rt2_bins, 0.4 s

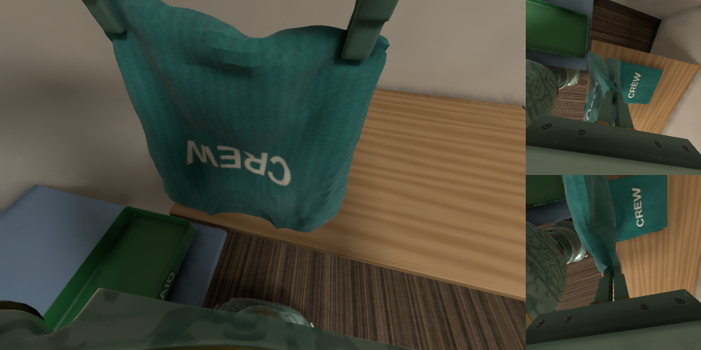R 370 -39 397, 20 -2 -98, 97 -10 20, 5. L 393 189 399, 20 -2 -98, 97 -10 20, 7. Base. Head 9 54. Camera 189 11 448, 58 9 -81, 15 -99 0

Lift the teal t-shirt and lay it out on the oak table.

0 128 128 128 128 128 128 255 128 128 128 128 128 128 243 136 115 121 128 128
